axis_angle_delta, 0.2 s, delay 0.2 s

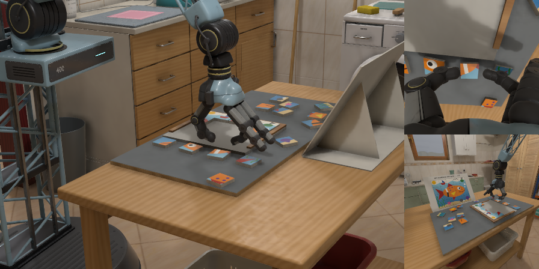R 716 -87 49, 4 0 -100, 100 -4 4, 46, tips 0 -36 158, 30 122 159, 0 34 160, -30 125 157. Camera 1407 -1544 667, -43 83 -35, 89 45 -3

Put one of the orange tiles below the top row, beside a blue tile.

position: -0.4 -1.9 -1.6; rotation: -0.51 0.48 0.71 0.3; gripper: 4.7; thumb: 0.0 0.0 0.0; index: 0.0 0.3 -0.3; middle: 0.0 0.0 0.0; ring: 0.0 0.0 0.0
